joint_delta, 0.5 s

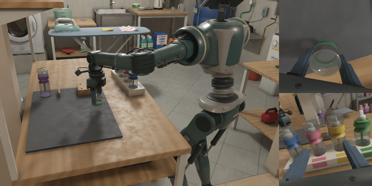R joints 49 32 -81 112 -13 -10 -114, 421 104 125, 38 92 -8, 92 -39 -1, 70. L joints 85 99 -96 101 -91 79 33, 320 546 67, 1 0 -100, 51 -86 1, 53. Torso joints 417. Base. Camera -602 1170 639, 64 -63 -44, -69 -72 3

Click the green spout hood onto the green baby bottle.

L525367574541507598674491
